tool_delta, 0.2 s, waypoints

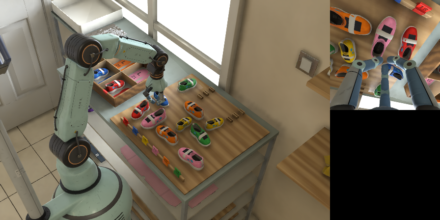R -26 1215 1251, 0 100 0, -52 0 86, 12, tips 0 -14 147, 12 7 147, -12 7 147. Base. Camera 2144, 1 71 70, 100 -1 0

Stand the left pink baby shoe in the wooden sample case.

R506498514500500500501t500500500i500500500m500500500 B500500500
